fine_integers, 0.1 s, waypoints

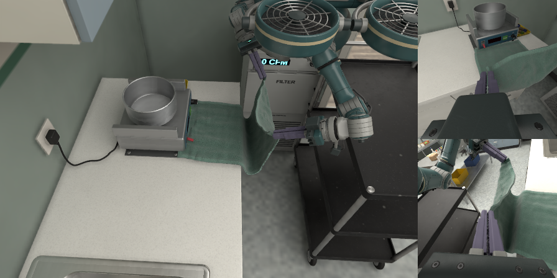R 193 219 1095, -41 76 -50, 91 28 -32, 1. L 160 486 1086, 82 -26 -51, -29 -96 1, 3. Camera 337 1072 1796, 4 -62 -79, -100 -5 0
19294,21929,109468,-14153,-15882,-4171,140,16003,48576,108554,25746,-3764,14685,281

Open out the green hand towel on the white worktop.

15405,22078,108036,-13428,-15909,-2920,20,11370,48755,106838,25494,-4113,14833,560
